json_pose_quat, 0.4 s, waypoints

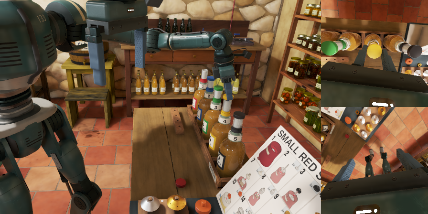R 526 -69 508, 0 0 -100, 0 -100 0, 110. L 617 438 291, 23 12 -96, 43 -90 -1, 37. Base. Camera 813 -419 655, -44 77 -45, 86 51 3
{"right": {"position": [0.526, -0.069, 0.508], "rotation": [0.000, -1.000, 0.000, 0.000], "gripper": 0.110}, "left": {"position": [0.617, 0.438, 0.291], "rotation": [0.034, -0.967, -0.218, -0.128], "gripper": 0.037}, "base": [0.000, 0.000, 0.000]}

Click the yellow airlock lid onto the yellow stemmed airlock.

{"left": {"position": [0.617, 0.438, 0.273], "gripper": 0.028}}
